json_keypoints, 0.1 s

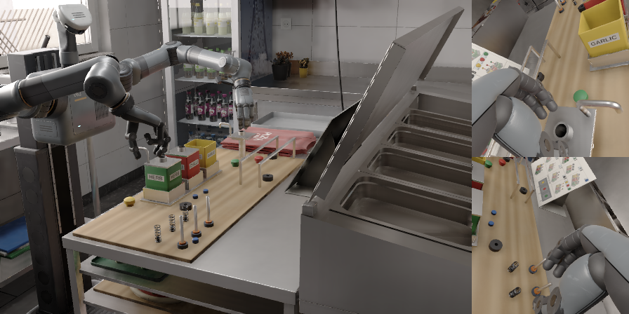R 617 -368 244, 0 1 -100, 59 81 1, 36, tips 17 20 123, 26 73 125, 6 73 125, -13 40 66. L 561 329 149, -1 0 -100, -58 82 1, 42, tips 17 -18 123, 26 -76 124, 6 -76 125, -13 -40 67. Base. Camera 1389 -1451 649, -41 86 -31, 90 43 -2
{"right": {"points": [616.0, -368.5, 364.3, 600.1, -390.3, 244.1, 632.9, -344.9, 244.6], "thumb": [17.1, 20.5, 123.5], "index": [25.9, 72.7, 124.6], "middle": [5.6, 73.3, 124.9], "ring": [-13.1, 40.2, 66.4]}, "left": {"points": [562.0, 328.5, 268.5, 543.2, 353.8, 148.7, 578.7, 303.5, 148.3], "thumb": [16.6, -17.7, 123.4], "index": [26.2, -75.6, 124.4], "middle": [5.6, -75.8, 124.6], "ring": [-13.1, -40.5, 66.6]}, "base": [0.0, 0.0, 0.000]}

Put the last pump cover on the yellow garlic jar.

{"right": {"points": [615.8, -368.4, 364.2, 600.0, -390.3, 243.9, 632.9, -344.8, 244.4], "thumb": [17.2, 20.0, 123.5], "index": [26.3, 72.6, 124.5], "ring": [-13.2, 40.5, 66.4]}, "left": {"points": [562.2, 328.4, 257.4, 543.8, 354.2, 137.6, 578.5, 303.1, 137.2], "thumb": [16.7, -17.4, 123.4], "index": [25.9, -75.7, 124.4], "ring": [-13.2, -40.5, 66.7]}}
